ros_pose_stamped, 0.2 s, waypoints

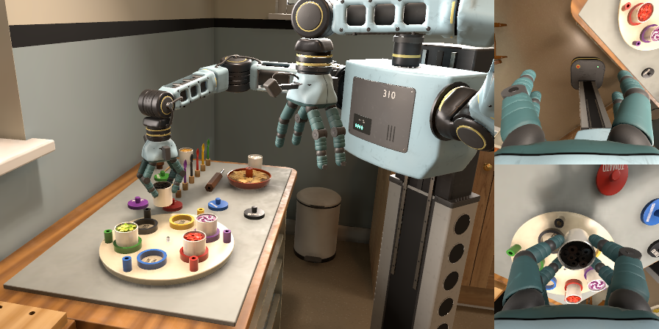R 552 -290 125, -1 0 -100, -100 -9 1, 33, tips 18 -24 130, 19 25 131, -19 26 130, -19 -26 131. L 412 140 334, 0 0 -100, 0 -100 0, 112, tips 19 66 131, 19 -66 131, -19 -66 131, -19 66 131. Base. Camera 854 746 561, -44 -83 -33, -89 46 2
right_pose: {position: {x: 0.5522, y: -0.2899, z: 0.1247}, orientation: {x: 0.740, y: -0.673, z: -0.005, w: 0.005}}
right_gripper: {position: 0.0327}
right_thumb: {thumb_x: 0.0185, thumb_y: -0.0244, thumb_z: 0.1303}
right_index: {index_x: 0.0186, index_y: 0.0245, index_z: 0.1306}
right_middle: {middle_x: -0.0186, middle_y: 0.0255, middle_z: 0.1304}
right_ring: {ring_x: -0.0186, ring_y: -0.0257, ring_z: 0.1308}
left_pose: {position: {x: 0.4117, y: 0.1397, z: 0.3343}, orientation: {x: -1.000, y: 0.000, z: 0.001, w: 0.001}}
left_gripper: {position: 0.1117}
left_thumb: {thumb_x: 0.0186, thumb_y: 0.0661, thumb_z: 0.1310}
left_index: {index_x: 0.0186, index_y: -0.0661, index_z: 0.1310}
left_middle: {middle_x: -0.0186, middle_y: -0.0661, middle_z: 0.1310}
left_ring: {ring_x: -0.0186, ring_y: 0.0661, ring_z: 0.1310}
base: {forward: 0.0000, left: 0.0000, turn_left: 0.000}

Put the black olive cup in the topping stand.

right_pose: {position: {x: 0.6020, y: -0.2660, z: 0.1158}, orientation: {x: 0.734, y: -0.679, z: 0.000, w: 0.001}}
right_gripper: {position: 0.0178}
right_thumb: {thumb_x: 0.0182, thumb_y: -0.0153, thumb_z: 0.1281}
right_index: {index_x: 0.0186, index_y: 0.0093, index_z: 0.1262}
right_middle: {middle_x: -0.0186, middle_y: 0.0099, middle_z: 0.1260}
right_ring: {ring_x: -0.0186, ring_y: -0.0098, ring_z: 0.1262}
left_pose: {position: {x: 0.4117, y: 0.1402, z: 0.3343}, orientation: {x: -1.000, y: 0.000, z: 0.002, w: 0.000}}
